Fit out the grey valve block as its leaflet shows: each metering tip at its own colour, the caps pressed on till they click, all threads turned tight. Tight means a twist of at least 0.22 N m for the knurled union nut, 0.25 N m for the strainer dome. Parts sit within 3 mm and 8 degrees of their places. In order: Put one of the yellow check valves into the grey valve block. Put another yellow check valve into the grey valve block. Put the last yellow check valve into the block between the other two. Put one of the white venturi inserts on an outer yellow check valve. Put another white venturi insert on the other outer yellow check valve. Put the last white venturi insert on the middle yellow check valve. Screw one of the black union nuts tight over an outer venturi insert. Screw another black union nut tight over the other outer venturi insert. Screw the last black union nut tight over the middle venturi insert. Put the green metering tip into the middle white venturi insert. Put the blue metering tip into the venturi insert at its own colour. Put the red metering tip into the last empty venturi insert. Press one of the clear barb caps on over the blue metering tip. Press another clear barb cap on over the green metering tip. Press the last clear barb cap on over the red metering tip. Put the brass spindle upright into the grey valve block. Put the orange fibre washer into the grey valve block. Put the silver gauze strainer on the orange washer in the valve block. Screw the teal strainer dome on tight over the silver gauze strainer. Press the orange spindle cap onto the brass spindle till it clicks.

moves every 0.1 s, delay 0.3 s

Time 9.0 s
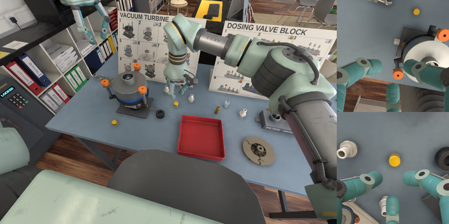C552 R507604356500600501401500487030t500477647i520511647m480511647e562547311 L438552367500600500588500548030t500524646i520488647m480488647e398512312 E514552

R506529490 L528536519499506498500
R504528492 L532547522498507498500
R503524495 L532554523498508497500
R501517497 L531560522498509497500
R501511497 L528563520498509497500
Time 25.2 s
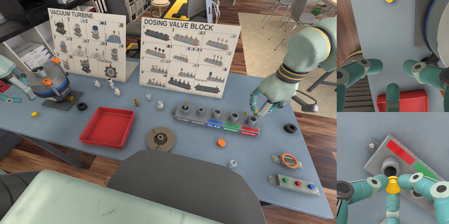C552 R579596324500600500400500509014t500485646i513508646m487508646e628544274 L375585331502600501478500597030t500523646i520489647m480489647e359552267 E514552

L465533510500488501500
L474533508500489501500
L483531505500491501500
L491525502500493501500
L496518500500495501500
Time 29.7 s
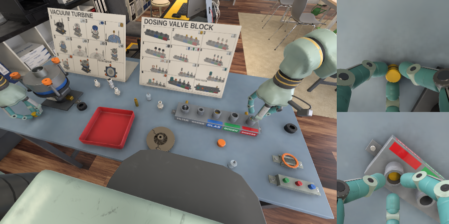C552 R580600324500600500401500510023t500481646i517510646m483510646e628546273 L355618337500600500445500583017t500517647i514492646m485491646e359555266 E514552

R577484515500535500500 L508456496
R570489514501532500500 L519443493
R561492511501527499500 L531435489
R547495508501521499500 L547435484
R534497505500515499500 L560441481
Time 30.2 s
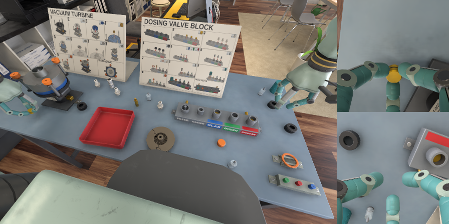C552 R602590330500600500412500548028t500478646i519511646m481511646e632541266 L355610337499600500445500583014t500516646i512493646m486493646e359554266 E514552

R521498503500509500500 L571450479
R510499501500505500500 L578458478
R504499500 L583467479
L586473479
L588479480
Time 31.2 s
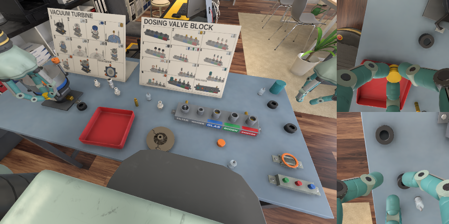C552 R621589334500600500430500572028t500478646i519511646m481511646e633540265 L405577325499600501445499583014t500516646i512493646m486493646e362547278 E514552

L593498489
L593500490
L593502491
L593504493
L593506494
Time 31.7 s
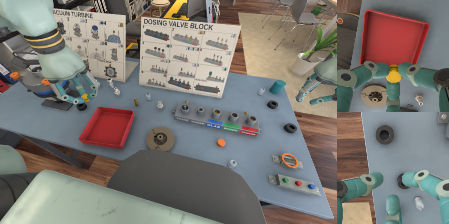C552 R621589334500600500430500572028t500478646i519511646m481511646e633540265 L439574321498600501445498583014t500516646i512493646m486493646e377538302 E514552

L593507496500499498500
L592508497
L591509499
L590511500
L590512502
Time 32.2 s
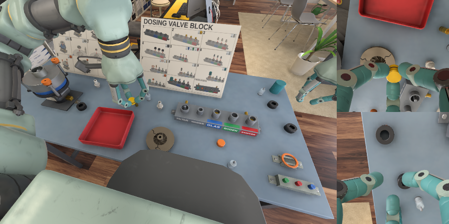C552 R621589333500600500430500572028t500478646i519511646m481511646e632540264 L475576319499600500444499583014t500516646i512493646m486493646e409536328 E514552

L589513504
L588514506
L587516508
L587517510
L585519512
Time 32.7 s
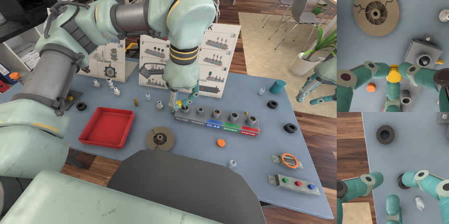C552 R621589333500600500430500572028t500478646i519511646m481511646e632540264 L510580320499600500444500583014t500516646i512493646m486493646e445537337 E514552

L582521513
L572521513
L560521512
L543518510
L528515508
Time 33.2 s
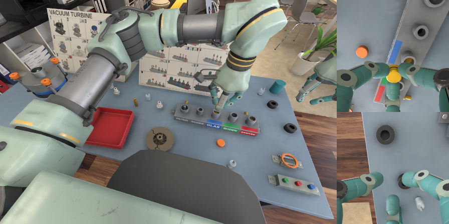C552 R621589333500600500430500572028t500478646i519511646m481511646e632540264 L544588324499600500444500583014t500516646i512493646m486493646e476539333 E514552

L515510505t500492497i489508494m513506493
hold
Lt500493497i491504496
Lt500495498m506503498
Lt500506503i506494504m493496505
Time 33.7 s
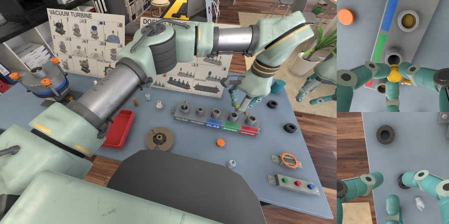C552 R620589333500600500430500572028t500478646i519511646m481511646e632540264 L562595327499600500444500583006t500514645i508496644m491494644e492542326 E514552

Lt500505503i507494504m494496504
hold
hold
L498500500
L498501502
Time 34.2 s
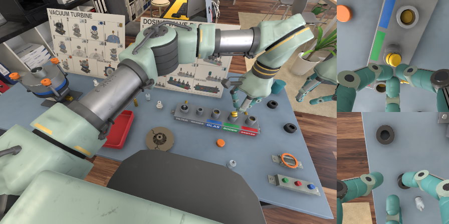C552 R620589333500600500430500572028t500478646i519511646m481511646e632540264 L563596328500600500444500583008t500514646i509495645m490494645e492542326 E514552

L499503504
L499504505
L499505505
L499505504
L499505504
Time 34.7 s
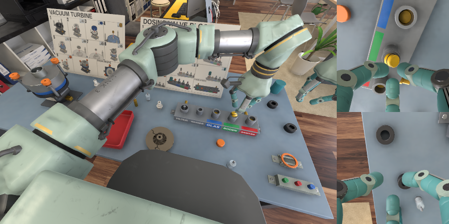C552 R620589333500600500430500572028t500478646i519511646m481511646e632540264 L563596329500600500444500583013t500515647i512493646m488493646e492543326 E514552

L498505503
L498504502
L498504500
L499503498
L500503496
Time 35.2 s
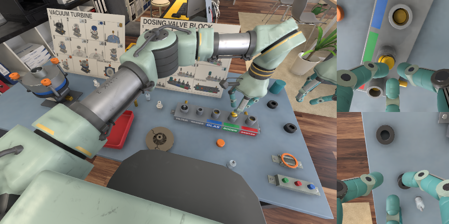C552 R620589333500600500430500572028t500478646i519511646m481511646e632540264 L563599331500600500444500583013t500515647i512493646m488493646e492544326 E514552

L500502495
L500503495
L500503494
L500504494i502498502
L501504494i503496502
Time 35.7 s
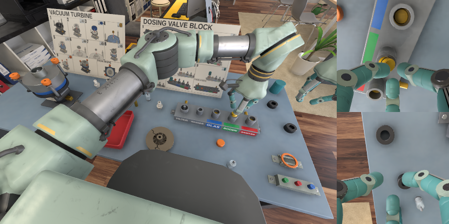C552 R621589333500600500430500572028t500478646i519511646m481511646e632540264 L563600330500600500444500583012t500515647i512494645m488493646e493545326 E514552

L501504494i504495503
Li505493504
Li506492505
L498499500i507491506
L498497502i503497502
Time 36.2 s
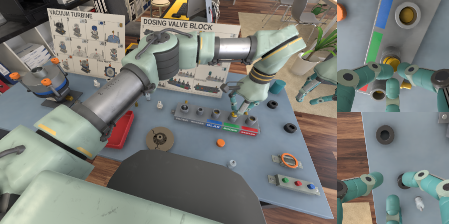C552 R621589334500600500430500572028t500478646i519511646m481511646e632540265 L564601329500600500444500583009t500515647i509497643m488493646e493546326 E514552

Li499502499
hold
L498498499
Li499501499
L497499500t500504500i503499499m496498500
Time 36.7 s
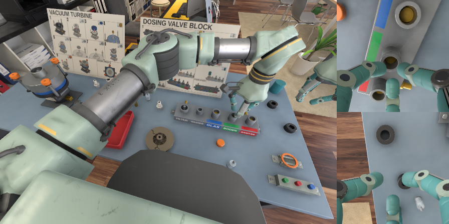C552 R620589333500600500430500572028t500478646i519511646m481511646e632540264 L564601329500600500444500583014t500515647i514491648m488493646e493546326 E514552

L491494502500501500500t500506500i505498500m494497501
L483489505500502500500t500505500i504498500
L468484510500503500500
L454483515500505500500
L437484522500506500500
L425486526500507500500
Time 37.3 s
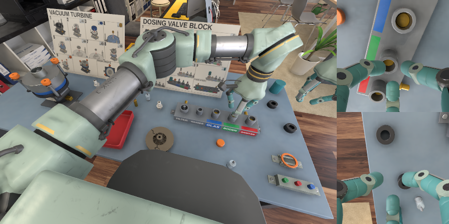C552 R620589333500600500430500572028t500478646i519511646m481511646e632540264 L561599330500600501445499583024t500520647i517490647m483490647e491545327 E514552

L417489529500508500500
L414491529499508500500
L413493530499508500500
L413494530500508501500
L412495530500508501500
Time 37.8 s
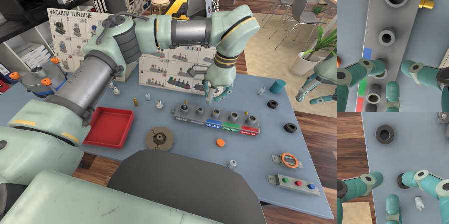C552 R620589333500600500430500572028t500478646i519511646m481511646e632540264 L536594339500600501452499588024t500521647i517490647m482490647e469541335 E514552

L412496530500508501500e422499493
L412497530500508500500
L413498530500508500500
L413499530500508500500
L413499529500508501500
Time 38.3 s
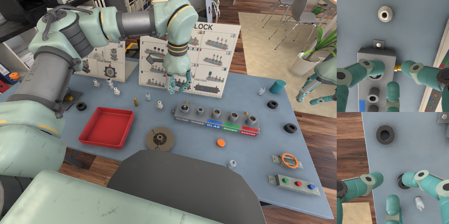C552 R621589333500600500430500572028t500478646i519511646m481511646e632540264 L503593351500600501462500592024t500521647i517490647m482490647e436539337 E514552

L413501529500508501500
L413501530500508501500
L413502530500508500500
L413503530500508500500
L413504530500508500500
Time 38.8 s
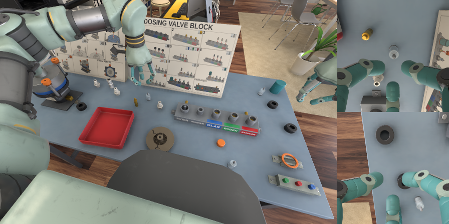C552 R621589333500600500430500572028t500478646i519511646m481511646e632540264 L469593363500600500472500596024t500521647i517490647m482490647e410538329 E514552

L413505530500508501500
L414507530500509501500
L417509529501508501500
L426511525501508501500
L437512520501506501500
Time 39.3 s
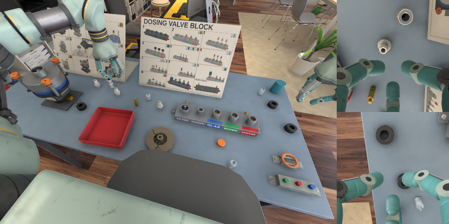C552 R621589333500600500430500572028t500478646i519511646m481511646e633540264 L436595375501600500483501598024t500521647i517490647m482490647e394539319 E514552

L454513514500505501500
L469512510
L483509505501502500500
hold
hold
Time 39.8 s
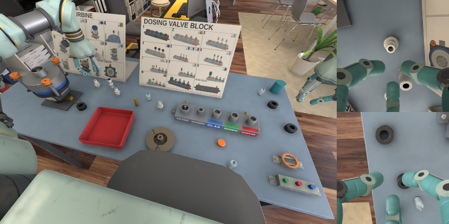C552 R621589333500600500430500572028t500478646i519511646m481511646e633540264 L410599384500600500491501600024t500521647i517490647m482490647e389541316 E514552

hold
hold
hold
L501508498500500501500
L502518497499500501500
L502526497
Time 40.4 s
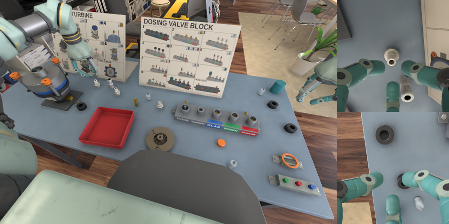C552 R621589333500600500430500572028t500478646i519511646m481511646e633540264 L407601385500600500493500600024t500521647i517490647m482490647e389542316 E514552

L501526497
L501521498
L500514498
hold
hold
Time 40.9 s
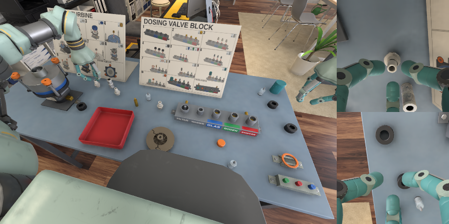C552 R621589333500600500430500572028t500478646i519511646m481511646e633540264 L407608385499600499493501600024t500521647i517490647m482490647e389545317 E514552

hold
L501499499
hold
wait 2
L500499498t500496500i496502500m504502500
L500500498t500495500m505503500
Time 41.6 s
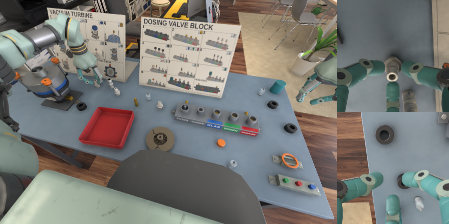C552 R621589333500600500430500572028t500478646i519511646m481511646e633540264 L408612385500600499493501600024t500521647i517490647m482490647e389547317 E514552

Lt500495500i496502500m505503500
Lt500495500i495503500m505503499
Lt500495500m504502499
Lt500497499i496503498m505503498
Lt500494497i491505495m510506495
Lt500490494i486508491m514508491
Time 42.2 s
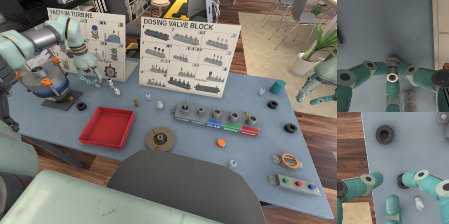C552 R621589333500600500430500572028t500478646i519511646m481511646e633540264 L408612385499600499493501600013t500515647i513493647m488493647e389547317 E514552

Li487507492
L500497499m513507492
L500491499i488506493
L501483498
L506471496
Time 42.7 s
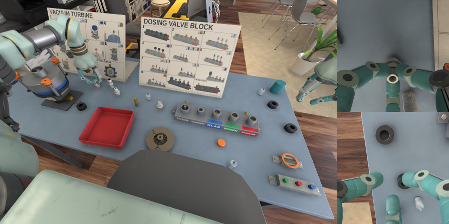C552 R621589333500600500430500572028t500478646i519511646m481511646e633540264 L408613384500600499493501600008t500512646i511494646m490494646e389547316 E514552

L515461493
L532455486
L550454480
L565459474
L574465470
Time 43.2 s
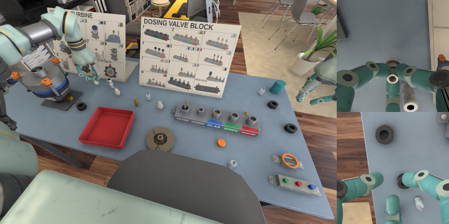C552 R621589333500600500430500572028t500478646i519511646m481511646e633540264 L409606384500600500493500600008t500512646i511494646m490494646e389544316 E514552

L578472468
L580477467
L581481467
L582484467
L582487466
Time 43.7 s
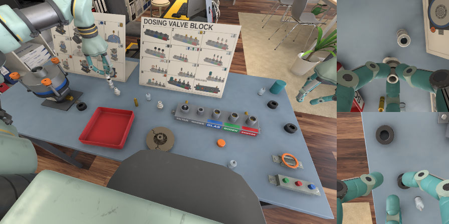C552 R621589333500600500430500572028t500478646i519511646m481511646e633540264 L432591375499600500493500600008t500512646i511494646m490494646e392537318 E514552

L583490466500500499500
L583492466
L583493466
L582494466
L582495466
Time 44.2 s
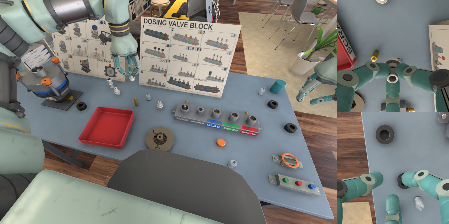C552 R621589333500600500430500572028t500478646i519511646m481511646e632540264 L464585363499600500493500600008t500512646i511494646m490494646e405533326 E514552

L583497466
L583499466i487505493
L583501466
L582503466
L581505467
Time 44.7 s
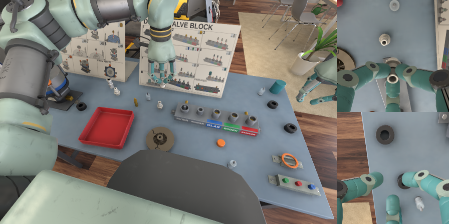C552 R621589333500600500430500572028t500478646i519511646m481511646e632540264 L496583351499600500493500600008t500512646i511494646m490494646e429532334 E514552

L578507468
L569509471
L558511475
L542513482
L527513487
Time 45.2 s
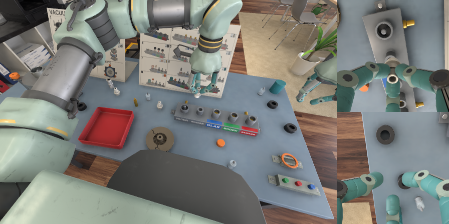C552 R621589333500600500430500572028t500478646i519511646m481511646e632540264 L529585338499600500493500600008t500512646i511494646m490494646e459533335 E514552

L514509493
hold
hold
hold
hold
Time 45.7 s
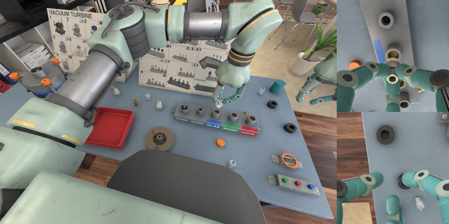C552 R620589333500600500430500572028t500478646i519511646m481511646e632540264 L546590332499600500493500600008t500512646i511494646m490494646e475536332 E514552

hold
hold
L498499499
L497499499
hold
L497499499
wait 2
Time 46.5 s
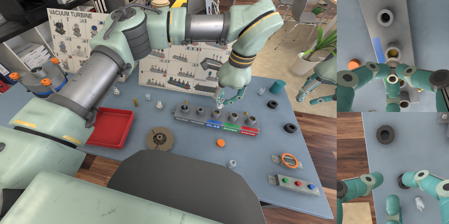C552 R621589333500600500430500572028t500478646i519511646m481511646e632540264 L546590332500600500493500600008t500512646i511494646m490494646e476536332 E514552

hold
L499506500499500499500
L499513501498500499500
L499519501
L499519501499500499500
L498516499
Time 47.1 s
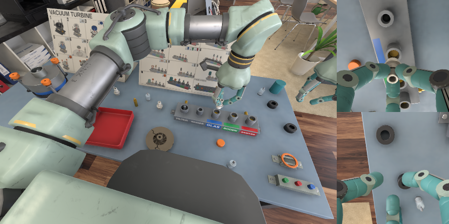C552 R621589333500600500430500572028t500478646i519511646m481511646e632540264 L546591332500600499493501600008t500512646i511494646m490494646e475537333 E514552

L498513499
L498510499
L499509499
L499507499
L499505499
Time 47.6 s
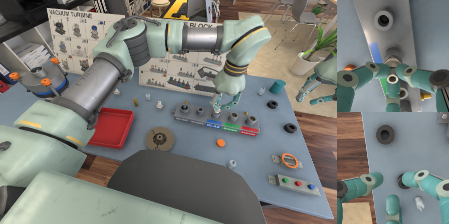C552 R621589333500600500430500572028t500478646i519511646m481511646e632540264 L546598332501600498493502600008t500512646i511494646m490494646e475542333 E514552

hold
hold
hold
hold
Rt500502499i498499499m502499499 Lt500496498i494503497m507504496
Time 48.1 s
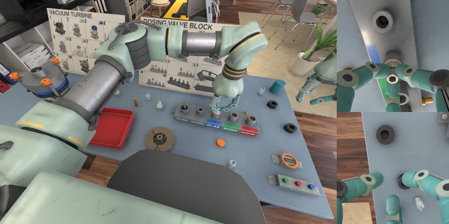C552 R621589333500600500430500572028t500478646i519511646m481511646e632540264 L546601332501600498493502600008t500512646i511494646m490494646e475544334 E514552

Rt500505498i494496497m506496497 Lt500499500i499500500m501500500
Rt500501500i499499500m501499500 L498498499t500501500i501499500m499499500
R497498499t500504499i495497498m505497498 L498496499t500503500i502499500m498499500
R489499500500498500500t500507497i491495496m509495496 L499491499t500504500i503498500m497498500
R479499501500496500500t500500501i500500501m500500501 L497484500t500505500i505497500m495497500
R463499503500492500500t500496502i505503503m495503503 L486474504t500504500
R450499505500489500500 L470468509t500503500
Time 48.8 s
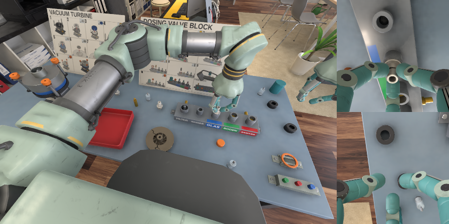C552 R621589333500600500430500572021t500481646i516509645m484509645e632540264 L546601332501600498493502600012t500514646i512493646m488493646e475544334 E514552

R434499507500486500500 L449469516
R423500509500484500500 L432474523e437487510
R416500509500483500500 L420482527500500500500
R413501509500482500500 L414488529
R413501509500482500500 L412494529501500501500
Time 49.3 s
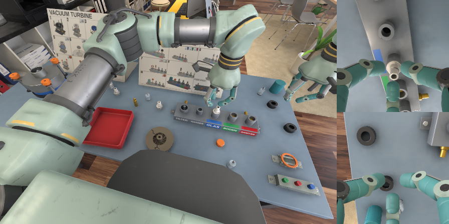C552 R607589335500600500423500564023t500480646i517509646m483510646e629541269 L539592334501600498493502600023t500520646i517490646m483490646e468538335 E514552

R413502509500481500500 L412498529
R413502509500481500500 L413500529
R413502509500481501500 L413502529
R413503509500482501500 L412504529
R413503509500482501500 L412506529
